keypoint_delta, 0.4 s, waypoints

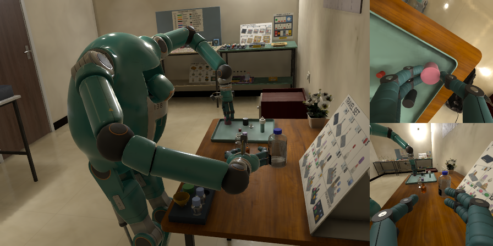R 161 438 905, 32 16 93, 95 0 -33, 51, tips 0 -34 145, 12 34 147, -12 33 146. L 173 547 1558, 2 100 -1, -20 1 98, 28, tips 0 23 144, 12 -22 145, -12 -23 146. Base. Camera 587, -3 34 94, 100 8 0

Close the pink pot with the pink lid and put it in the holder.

R500499500496500502505501499t500500500i500500499m500501500 L500476499502500488496501517t500476490i500519494m500520494 B499500500
